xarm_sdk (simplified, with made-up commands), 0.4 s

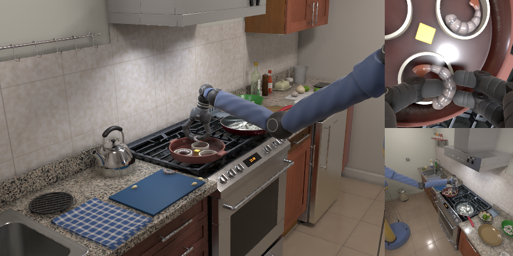R 701 -1034 999, 25 0 -97, 90 -36 24, 11, tips 0 -18 158, 15 15 160, -15 16 160. Base. Camera 869 1058 1780, -7 -94 -32, -100 8 -3
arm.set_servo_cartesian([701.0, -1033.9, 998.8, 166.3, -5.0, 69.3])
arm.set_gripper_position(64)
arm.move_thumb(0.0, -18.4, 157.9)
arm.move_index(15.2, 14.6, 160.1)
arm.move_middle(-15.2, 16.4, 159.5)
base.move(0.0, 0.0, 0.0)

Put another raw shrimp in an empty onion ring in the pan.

arm.set_servo_cartesian([699.2, -1032.3, 993.0, 165.9, -4.7, 69.3])
arm.set_gripper_position(0)
arm.move_thumb(0.0, -16.4, 157.0)
arm.move_index(15.2, 12.2, 159.1)
arm.move_middle(-15.2, 14.9, 159.2)
base.move(0.0, -0.1, 0.0)
